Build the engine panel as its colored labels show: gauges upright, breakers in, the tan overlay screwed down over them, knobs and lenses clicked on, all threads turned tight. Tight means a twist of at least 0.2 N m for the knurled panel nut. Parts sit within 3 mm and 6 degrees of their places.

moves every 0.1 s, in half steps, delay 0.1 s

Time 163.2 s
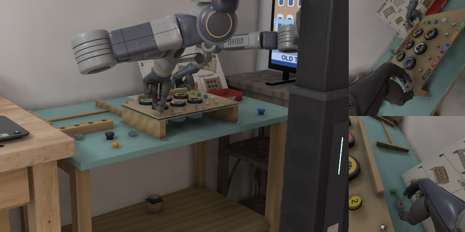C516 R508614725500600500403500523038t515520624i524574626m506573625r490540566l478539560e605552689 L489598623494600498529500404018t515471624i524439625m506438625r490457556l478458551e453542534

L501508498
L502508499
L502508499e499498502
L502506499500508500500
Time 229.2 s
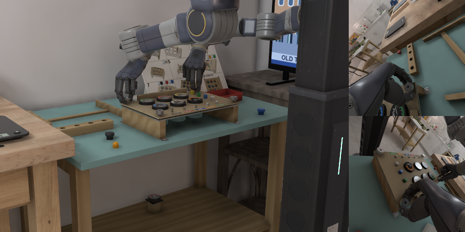C516 R523601711500600500468500405019t515529624i524563626m506563625r490540566l479539559e585541688 L459601663500600500560500580019t515472624i524438626m507438626r490460565l479461559e473546608

R503498497500558500500t501512497i499494498m500494498r500500497e581516515 L501498498502560499500r500500497e466496466
R503498497502582499500t502513497i499492498m499493498r500500497l501501498 L501498498502582499500i498510497r500500497l501500497
R503498497500596500500t503514496i498491498m499491497l501501498e615522504 L501498498500596500500t500482494m500510496r500500497e450490439
R504498499501600502500t503516495i498491497r500500497l501501498 L501498498500598500500r500500497l500499498
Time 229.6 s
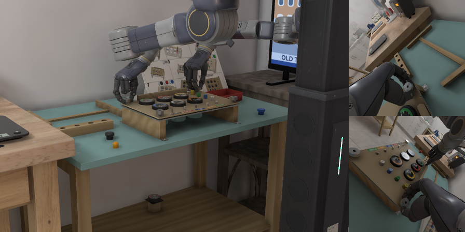C516 R523601711501600501427501432017t514530624i524563626m506563625r490540562l479540556e601545691 L459601663500600500591500542017t516470624i524439625m506438625r490460561l479461555e466545600

R502498499501598502500t504517495i498490497m500490496r500500497l500500498 L501498498500596500500r500500497l500500498e453482428
R501498498501588502500l500500498 L501498498500586500500
R501498498501578502500r500501497l500500498e543476499 L501498498500574500500r499499498l500499498
R501498498500572500500 L499498498500570500500
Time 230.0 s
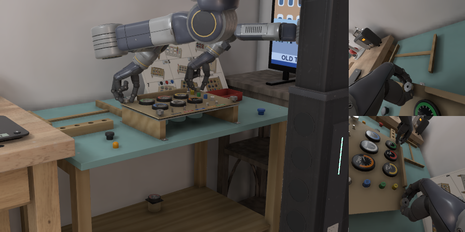C516 R523601711500600500400500495017t515531624i524563626m506562625r490540559l479541553e621546689 L459601663500600500596500474017t516470624i524439626m506438626r491460558l479461553e456542585

R501498498500570500500e511480503 L499498498502568499500e479486437
R501498498500570500500t502517495r499501499l500501499 L499498498501568498500r500499499l500499499
R503498497500570500500 L499498498499568498500
R501498498500574500500 L499498498500572500500e489482451
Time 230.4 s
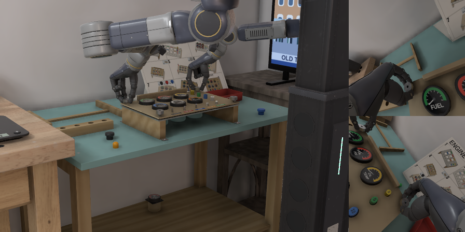C516 R523601711500600500411500546017t515531624i524563626m506562625r490541557l478541552e625541690 L459601663500600499569500428017t516470624i524439626m506438626r490459557l479459552e451539571

R501498498500578500500t502516495i498489496r500502499 L501498498500576500500r500499499l500499499e489464461
R501498498500576500500 L499498498499574498500
R502498499500570500500 L499498498501568498500
R502498499500566500500t501511497i498493498m500493497e440510502 L499498498501564498500
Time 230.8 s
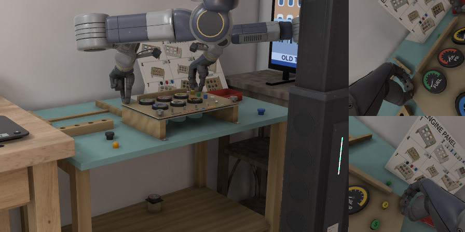C516 R523601710500600500445500583017t515531624i524563625m506562625r490543556l478542551e617543691 L459602663500600499526499404017t516470624i524439626m506438626r490458556l478458551e449534562

R501498498502566499500 L498498499500564500500
R501498498502566499500 L499498498500566500500
R502498499500566500500m500494498e432508494 L500496500501568498500e513560523
R502498499500572500500 L500498500499572498500e519562538
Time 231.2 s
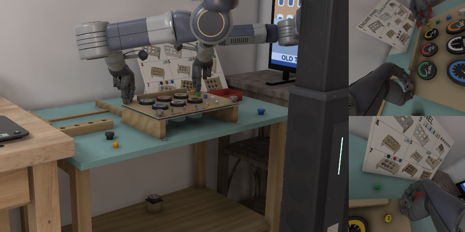C516 R523601711500600500499500600018t515530624i524563626m506562625r490543556l478542551e604546690 L459601662499600500470499404017t516470624i524439626m506438626r490458556l478458551e450539561

R502498499500584500500 L499498498499584498500
R502498499500594500500e410510475 L499498498499594498500t499482495r500499500
R502498499500600500500 L500498500498600499500
R502498499500598500500t501508498i499496499m500496498 L500498500498598499500t499488497i499507498m500507497
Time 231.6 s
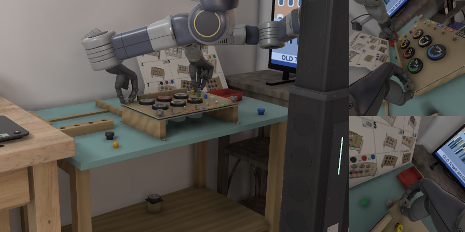C516 R523601711500600500561500579018t515529624i524562625m507562625r490543556l478542551e587548687 L459602662499600500418500443017t516470624i524438626m506438626r490457556l478458551e453547573

R504498499499584498500t501502500i500499500m500499500e432484473 L500498500499584498500t500497499i500502499m500502499r500501500
R503498497500562500500t500499500i500501500m500501500e449466487 L502498499500564500500t500501500i500499500m500499500
R502498499500532500500t500498500i500502500m500503500 L504498499500534500500t500503500i499498500m500498500
R502498499500500500500t500497500i500504500m500504500 L503498497498502499500t499504500i499498500m500497500
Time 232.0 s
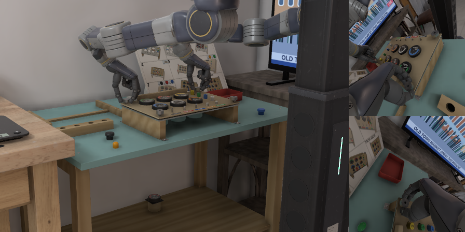C516 R523601710500600500593500537020t514528625i524564626m507563626r490543556l478542551e572546682 L458602663500600501400500493020t517471624i525436626m507436626r490458556l478458551e461542595

R501500498500468500500t501495500i500506500m500506500r500499501l500500501 L503498497498466499500t499505500i499494500m500494500r500500501l500500501
R502500499500442500500m500506500r500498504 L503498497500438500500i500493499m500494500r500501504l500502504e461516426
R504498499500420500500r500499503l501498505 L503498495500416500500t499502500i500495499l501503504
R503498497501408502500r500498506l500499503e573490532 L505498495500402500500i500499500r500501507l500501504
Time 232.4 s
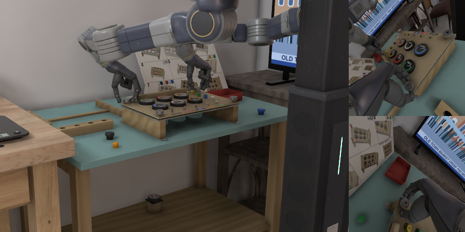C516 R523601711500600500584500555031t515524625i524569626m507569626r490542557l478542552e576546684 L458602663500600500404500473030t516476624i523431626m507431626r490458557l478459552e458543588

R503498497501408502500r500499504l501497504 L504498499500400500500i500501500m500500499l500500502
R502498499500410500500t500501500l501498503 L504498501500404500500r500501504l500500502e484500419
R502500499500418500500r500500502l501499503 L504498501502414499500r500500502
R502500499500428500500r500500502e566486513 L502498499502422499500r500500502l501500502
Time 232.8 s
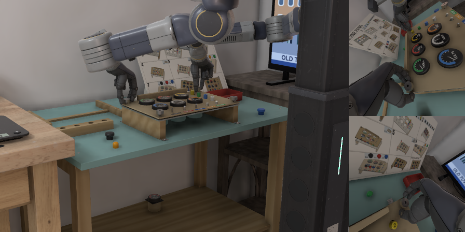C516 R523601710500600500521500598033t515523625i524570626m507571626r490540563l479538557e594543690 L459602662499600499455499411032t516476624i524430625m507430625r490460565l478460556e452546566

R502498499500434500500r500500502 L502498499502426499500
R502498499500436500500r500500502l500500501 L504498499502430499500l500500502
R502498499501436502500l500500501e561488502 L504498499499432498500e499490504
R502498499501434502500 L502500499499428498500
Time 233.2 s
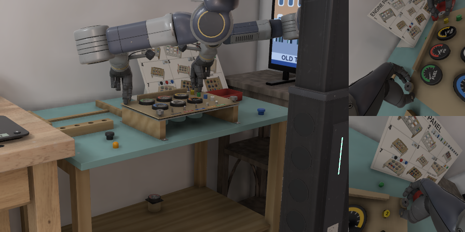C516 R523601710501600500469500595032t515524625i524570626m507571626r490540565l479539559e608541692 L459602662500600500508500400032t516477624i524430625m507430625r490460566l478460558e450541559

R502500499498428501500 L502498499500422500500l501500501
R501500498498424501500e549480497 L500498500501420502500e506510546
R502498499500428500500e531466500 L501498502501424502500
R502498499500434500500 L500498500500428500500
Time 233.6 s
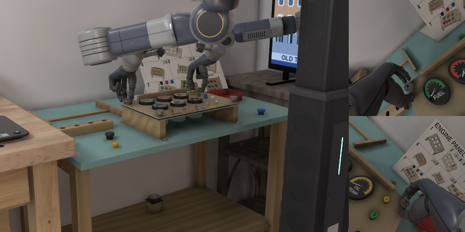C516 R523602710501600500424501565032t515524625i524570626m507571626r490540566l479539559e620537691 L459602662500600500561500421032t516477624i524430625m507430625r490460566l479461559e451543564

R500498500501438502500 L499498498500432500500
R500498500501438502500 L501500498498434501500
R501498498500438500500 L502498499498434501500e522508566
R501498498500438500500 L502500499500434500500
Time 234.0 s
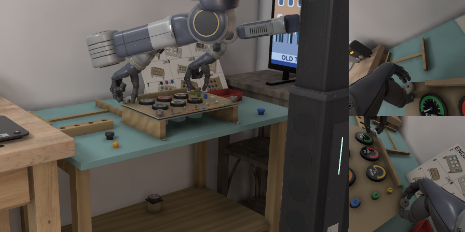C516 R523601711500600500403500523032t515524625i524570626m507571626r490540566l479539559e624535691 L459601662500600500592500462032t516477624i524430625m507430625r490460566l479461559e454546577

R499498498500430500500e471558493 L499498498500426500500
R499498498500418500500 L499500498500416500500
R501502496500410500500 L499500498500408500500e548508578
R501500498500406500500 L501500498498402501500
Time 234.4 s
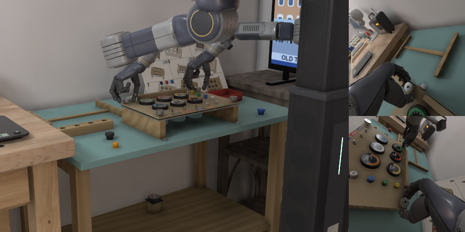C516 R523601711500600500406500467032t515524625i524570626m507571626r490540566l479539559e618545690 L459601663501600500598499521032t516477624i524430625m507430625r490460566l479461559e461549591

R499498498501410502500t500506500i500493500m500494500 L501498498499406502500t499495500i500505500m500504500
R501498496502422501500 L501500496500420500500e541480557
R501498496502444499500t500506500i500493500m500494500 L499498496500444500500t500495500i500505500m500504500e525470539
R501496498t500505500i500493500m500494500 L499496496501474502500t500495500i500505500m500504500
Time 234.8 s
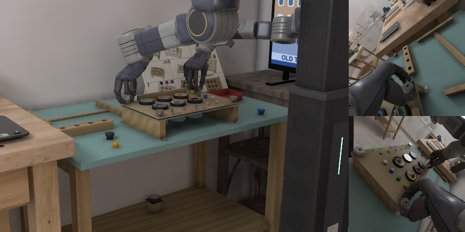C516 R523602711499600500443500418022t515528625i524564626m507566626r490540566l479539559e599544691 L459602663500600500564500577024t515473624i524434625m507433625r490460566l479461559e472548606

R501496498500494500500t500500499i500498500m500494500 Li500505500m500504500
R503498497t500503499i499496499m500499499 Lt500501500i500505500m500504501
Rt500510498i499493498m499497498 Li500499500m500502501
Rt501518496i498491497m499494497r500500497l501501498 Lt501491498i499503499m500502499r500500499
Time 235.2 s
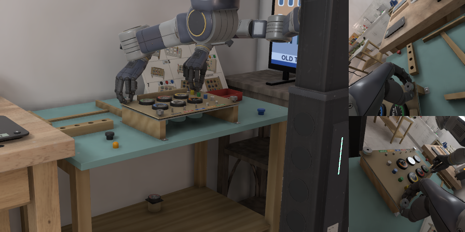C516 R523601710499600499449499414020t515528625i524563626m507563626r490540566l479539559e594543690 L459601663500600500559500581021t515473625i524438626m507437626r490460566l479461559e473546608

R501498498502504499500t502522493i498488496m499491496 L502498499500504500500t502482495i499506498m499504497r500500497l500500497
R501498498502524499500r500500497l501500497 L501498498500526500500t502480494i499509497m499505496
R501498498500548500500i498487496m500491496r500500497l500500497 L499498496500552500500t501483495m499506497r500500497e471496471
R501498498500570500500 L499498496502576499500i498510497m500507497r500500497l500500498
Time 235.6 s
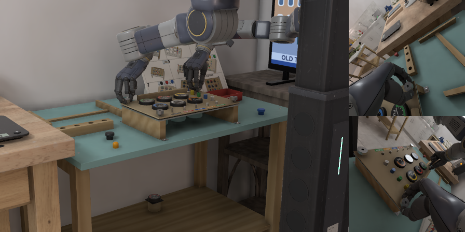C516 R523601711500600500438500421017t514530624i524562626m506562625r490540563l479539557e597544690 L459602663500600500570500571018t515470624i524437625m506437624r490460564l479460557e472546606

R501498498500584500500t504520494r500500497l500500498e588514496 L499498496502594499500t501481494m500508497l501499498e448490440
R502498499500592500500r500500497l500501498 L499498496500602500500r500500497l501499498
R502498499500592500500 L499498498500600500500r500500497l500499498e450482424
R501498498500584500500r500501497l500501498 L499498498500592500500l500500498
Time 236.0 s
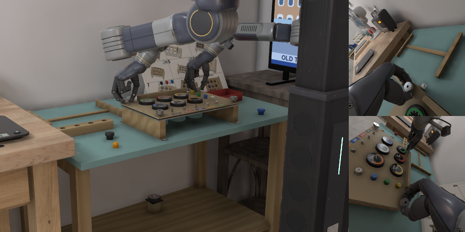C516 R523601711500600500403500474017t514530625i524562626m506562625r490540559l479540554e616547690 L459602663500600500600500508017t515470624i523438625m506437624r491460560l479460555e461544593

R501498498502576499500 L499498498500584500500r499499497l500500498
R501498498502572499500 L499498498500580500500e470482427
R501498498500570500500r499501499l500501499e503482503 L499498498502578499500
R502498499500568500500 L499498498502576499500t501481494i499510497r500499499l500499499
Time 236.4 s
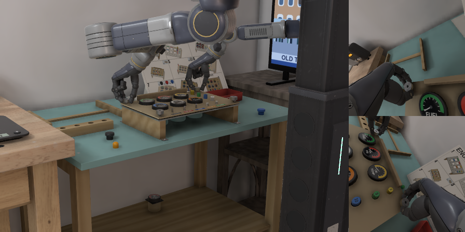C516 R523601710500600500403500525017t514530625i524562626m506562625r490541557l478541552e625542690 L459602663500600499588500452017t515470624i523438625m506437624r490459558l479459552e453541577

R502498499502570499500 L498498499500576500500
R501498498502572499500t504520493i497486495r500502499 L499498498499576498500e489474451
R501498498500570500500 L499498498499576498500t500481494r500499499e490464465
R502498499500566500500 L499498498502572499500
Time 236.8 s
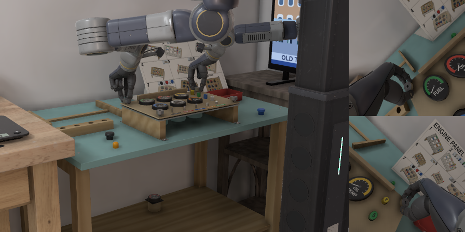C516 R523601710500600500434500575017t514530625i524562626m506562625r490543556l478542551e621543690 L459602662500600499540499408017t515469624i524438626m506436625r490458557l478458551e449536564

R502498499500560500500 L498498499502566499500
R502498499500558500500e447506502 L498498501501564498500
R502498499499560498500 L498498501499564498500
R502498499499560498500 L498498501502566499500
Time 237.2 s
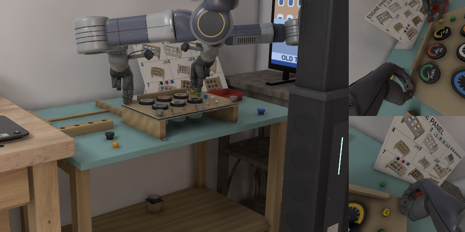C516 R523601711499600500475500597017t515530625i524562626m506562625r490543556l478542551e611546691 L459602662500600499490499401017t514469624i524438626m506436625r490458556l478458551e449535560

R502498499500562500500e436506495 L499498502502570499500e517564531
R502498499500570500500 L500498500500578500500
R502498499500580500500 L500498500499590498500
R502498499500588500500e415508478 L501498502499598498500
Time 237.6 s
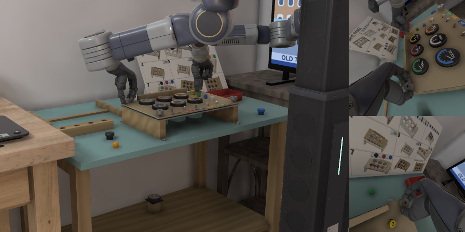C516 R523601711499600500519500598017t515530625i524562626m506562625r490543556l478542551e597548689 L459602662499600500444499417017t514469624i524438626m506436625r490458556l478458551e452546566

R502498499499590498500t503519494i498488496m500493497 L501498502500600500500t501484495i498509497m500508497r500499500
R503498497499582498500t502509498i499495499m500497499 L502498501500592500500t501492498i499504499m500503499
R503498497502568499500t501500500i500501500m500501500 L502498499499576498500t500501500i500499500m500499500r500501500
R504498499500542500500t501498500i500502500m500501500 L504498499498548501500t499502500i500499500m500498500r500501500
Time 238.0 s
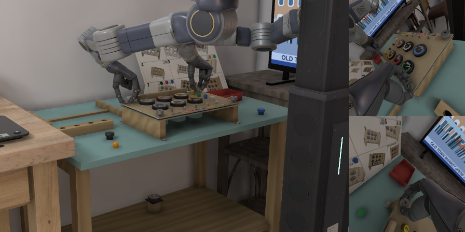C516 R523601710500600500579500561018t514529625i524562626m507563625r490543556l478542551e580550684 L458602663500600501402500482018t515470624i524437626m506436625r490457556l478458551e458544588

Rt501497500i500503500m500502500 L504498499498518501500t499503500i500498500m500497500
R501498498500484500500t501497500i500504500m500503500e508494506 L503498497500484500500t499503500i500497500m500496500
R501500498502456499500t501495500i500508500m500507500r500499502l500499502 L503498497500452500500t500505499i500493499m500495500r500501502l500501502e468512443
R502500499500432500500t501497500r500498506l500499503 L501498498500424500500t500504500i500495500r500501506l500501503
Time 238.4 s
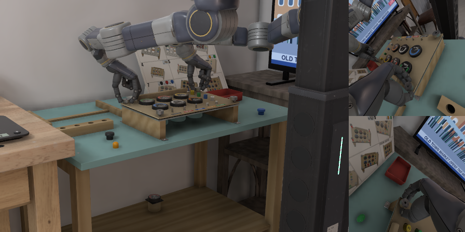C516 R523601711500600500581500559026t514525625i524566626m506565625r490543556l478542551e577550682 L459602663500600500401500486025t515473624i524433626m506432625r490458556l478458551e461542595

R502498499500416500500i500503499r500498504l501497504e570496527 L503500497500406500500l500501503
R501498498500410500500r500497504l501499505 L503498497500398500500l501503504e471520394
R503498497500412500500r500498504 L504498499500400500500r500500502l501502503
R502500499501418502500t500501500l500500503e579488516 L504498501502408499500i499500500r500500502l501501503e487494429
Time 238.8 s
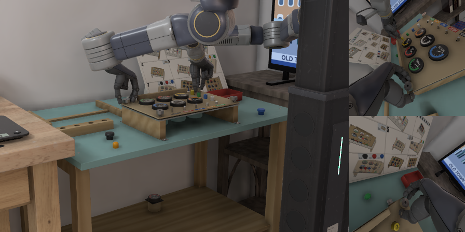C516 R523601710501600500529500596033t515523625i524570625m506570625r490540561l479539556e591549688 L458602662500600499434499425032t514477624i524429626m506429625r490459562l479461556e453546572

R502500501501426502500 L504498501502418499500
R502498499498432501500r500500502l500500502 L502498499500424500500r500500502l500500502e495494468
R502498499498434501500 L502500499500424500500e505526482
R502498499500434500500r500501501 L504500499500422500500r500500502e517556495
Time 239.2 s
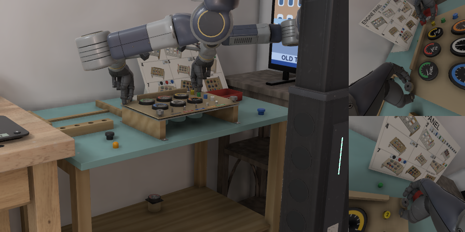C516 R523602710500600500473500596032t515523625i524570625m506571625r490539565l478539559e608546690 L459602662500600499491499400032t514477624i523430626m506429625r490459565l479462558e451545560

R501498498500430500500r500501501 L502498499500420500500l500499501e532582510
R502500499500422500500 L500498500500412500500e538582533
R502500499501416502500t500506500i500496500m500496500e546466500 L498500501501404502500t501495500i500505500m500503501
R502498499499424502500m500495500 L500500500499412502500t501494500i500506500m500504501
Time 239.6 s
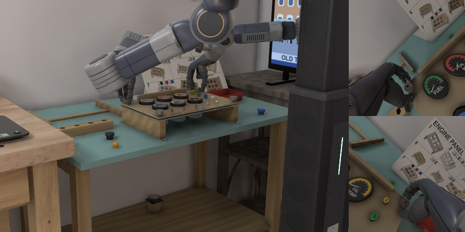C516 R523602710501600500425501567032t515524625i524570625m506570625r490540566l478539560e620543690 L459602662501600500552500415032t514477624i523430626m506429625r490459566l479461560e457560561

R501496502501440502500t500506499i500495500m500495500 L499498498498430501500i500506500m500505500
R498498501501466502500t500506500i500495500m500495500 L499500498498460501500t500495500i500506500m500506500
R499498498500488500500i500495500m500495500 L499500498t500501500i500506500m500506500
R501498498500498500500t499500500i500495500m500498500 Lt500501500i500507500m500505500
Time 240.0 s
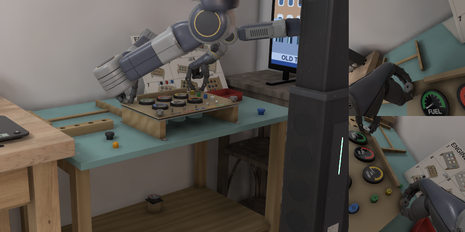C516 R523602711500600500407500536021t516529625i524565625m506565625r490540566l478539560e625540690 L459601663500600500582500443021t515472625i523437626m506435625r490459566l479461560e460563572

Rt500505498i499498499m500498499e494496502 L501500498500500500500t500495499i500503499m500502499
Rt500513496i499496498m500494497r500500498l501500498 Lt501486497i499505498m500504498r500500498l500500498
Rt501520493i498493497m499492496r500500497 Lt501479494i499508497m500506497r500500497
Rt501520493i498492497m499491496l501500497 Lt501479493i498510496m499508496l501500497
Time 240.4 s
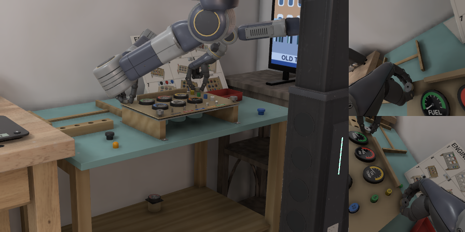C516 R523602711500600500406500535018t516530625i524563625m507564625r490540565l479539559e625539690 L459601663500600500583500444018t516471625i524439626m506437626r490459565l479461559e460563572

Rt501519494r500500497 Li498511496m499510496r499500497
Rt502527490i498487496m500487495r500500497l501500498 Lt502472489i497516494m499514494r499500497l501499498
Rt503533486i498484495m500484493r500500497l500500498 Lt503466485i497519492m499517492l500500498
Rt503533485i498484494m500483492r500500497l500500498 L499498496r500500497l500500498
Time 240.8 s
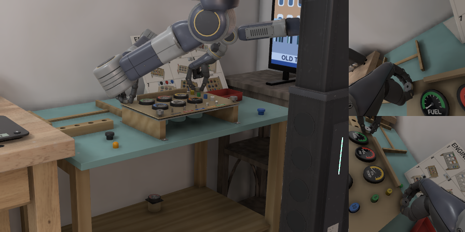C516 R523602710500600500406500535017t516532624i524563625m506563625r490540561l479539556e625539690 L459602663500600500583500444016t516469624i524439626m506438625r490459561l479460556e461563572

Rt503534485i497484494m499483492l500500498 L498498494t503466485l500500498
R501498498500516500500i497484494r500501497l500501498e494510500 L496500493500516500500r500499497l500499498
R501498498499544498500 L496500495500546500500
R502498499499566498500l500501498 L496498495500568500500r500499498l500499498
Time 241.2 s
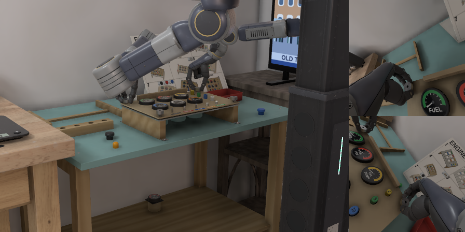C516 R523602710500600500410500544016t515532624i524563625m506563625r490540558l479540553e625540690 L459602663500600500577500436015t516469624i524440625m505438625r490459558l478460553e460563570

R500498500502576499500 L496500495500580500500e482482451
R500498500502582499500r499501499l500501498 L495500497500586500500
R500498500500584500500 L495500497500588500500t502466485m501516492r500499499l500499499
R502498501500582500500e428514501 L495500497500586500500
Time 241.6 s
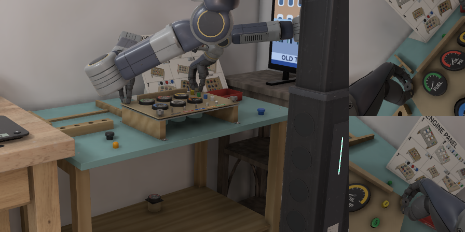C516 R523602710500600500449500586015t514532624i524562625m505563625r490541557l478541551e618543691 L459602663500600499526499403015t517469624i524439625m505438625r490458557l478459552e457560561

R502498501502582499500t506533485r500502499 L496498499502584499500e488474509
R502498501502582499500 L496500499502584499500
R504498501500582500500e418510489 L498498499502586501500t499466485m499515493r500499499
R505498503499586498500 L498498501502592499500
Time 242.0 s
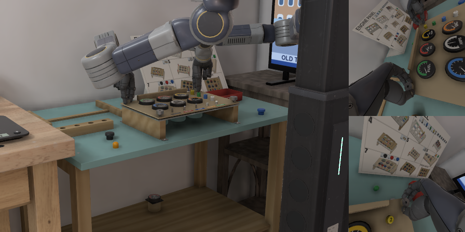C516 R523602710499600500509500600015t511533624i524562625m505563625r490543556l478542551e602547690 L459602663500600499463499407015t520469624i525439626m507439625r490458556l478458551e455556562

R506498500499592498500t511533485 L498500501500598500500
R506498500499598498500e413504472 L500500500500602500500t495466485i496521492
R508498500498598499500 L502500499502602499500
R507498496498568501500t517533485 L504498499502572499500t492468485i495523491m499512494
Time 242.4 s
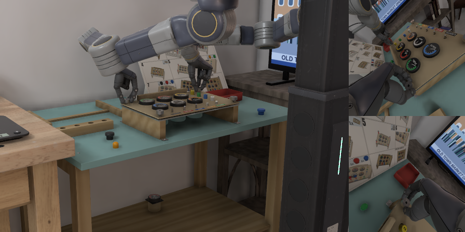C516 R523602711500600500571500570014t506533623i524560625m506563625r490543556l478542551e583549686 L458602663500600499410500456014t521468624i526437626m506441624r490457556l478458551e457551580

R505498496500528500500 L505498496500532500500t492468485m500510495
Rt519533485i496484494m500487494 Lt490469486m500507497
hold
Rt520533484i496483493 L503498497500500500500t488469486
hold
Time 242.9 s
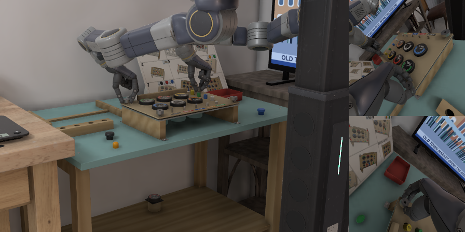C516 R523602710501600500584499554012t507534623i524562625m506559624r490543556l478542551e577549683 L458602663501600500403501477012t523468624i526437626m505443624r490457556l478458551e460547591

Rt521533484i496482492
Lt487470486
hold
Rt522533483 L503498497500500500500t486470486
hold
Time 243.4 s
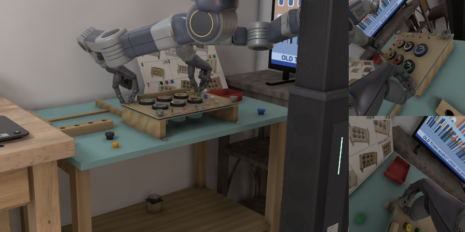C516 R523602710501600500584499554012t508534623i524563625m506559624r490543556l478542551e577549683 L458602663501600500403501476013t522468624i526437626m505443624r490457556l478458551e460547591

R499498502501502502500i497480492m499490495 Lt485469486
R498496509i498479492m499494497
Rt512520492i499487495m500496498 L504498499t495481493i496514495m500505497
Rt502503499i500497499m501500500 Lt500496499i499502500m500501500
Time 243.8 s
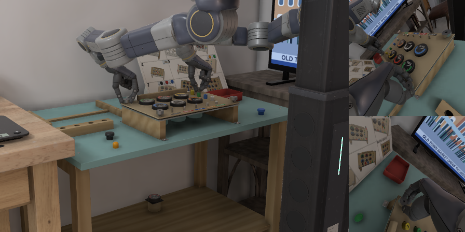C516 R524602709501600500584499554010t512535623i522564625m505555622r490543556l478542551e577549682 L458602663501600500403501475013t520468624i526437626m505443624r490457556l478458551e460547591

Rt500499500i500501500m501502501 Lt501501500i500499500m500499500
Rt500498500i499502500m500504501 Lt500502500i500498500m500497500
Rt501497500i499504500m500506501 Lt500503500i500497500m500496500
Rt502493500i500506500m501511501r500499501l500499501 Lt498505499i500494499m500492500r500501501l500501501
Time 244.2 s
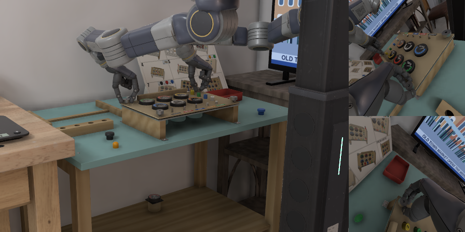C516 R524602709501600500585500553014t510532623i522566625m506555622r490543556l478542551e576549682 L458602663501600500403501476018t522471625i526435626m504441624r490457556l478458551e461547591

Rt504488500i501509500m501518502r500500503 Lt496510500i499492499m501486501r500501502l500500503
Rt505489500i501505500m501517502r500498506l501498505 Lt495507500i498494499m501485500r500502506l500501504
R501500498t503494501i501501500m500509502r500499503l501499504 Li498497500m502493501r500501504l501502506
Rt501500501m500501501r500498506 Lt497500500i499500500m501500500r500501507
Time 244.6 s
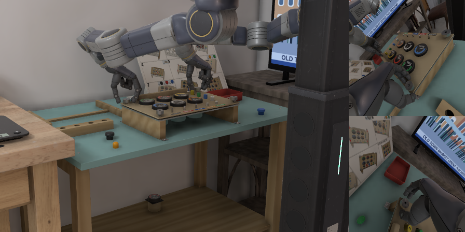C516 R523601711500600500585500553039t515520624i523574625m507574624r490542560l478540554e576549683 L458602664501600500403501476038t518479624i525427625m505426625r490459560l478459554e460547591

Rl500500502 Lr500501505l500500502
Rr500499504 Lr500501503l500500502
Rm500499500r500500502l500500502 Lr500500502
hold
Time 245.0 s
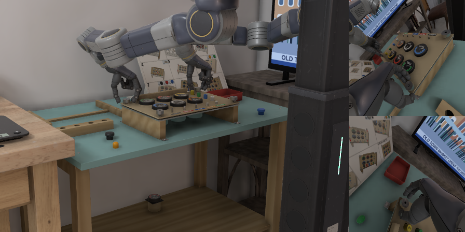C516 R523602710500600500585500553037t515521624i523572625m506573625r490540565l478540556e576549683 L458602663501600500403501476037t515479624i524427625m506428625r490460565l478460558e460547591

Rr500500501l500500502
Ll501501501
hold
Rl501500501 L503498497501504502500
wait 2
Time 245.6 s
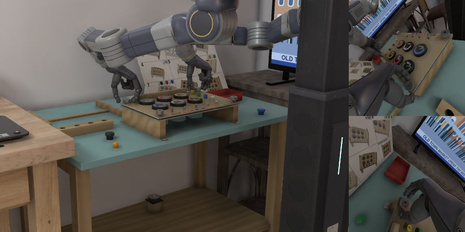C516 R523602710500600500585500553037t515521624i523572625m506572625r490540566l479539559e576549683 L458602663500600500402500478036t515479624i524427625m506428625r490460566l479461560e460547591

R502486499 L503484497
R502472499t500496500i500505500m500505500e498476507 L503470497t500504500i500496500m500495500
R501462498t500490500i500510500m500510500e497458511 L503460497t500510500i500491500m500490500
R503458497t500491500e499450513 L503458497
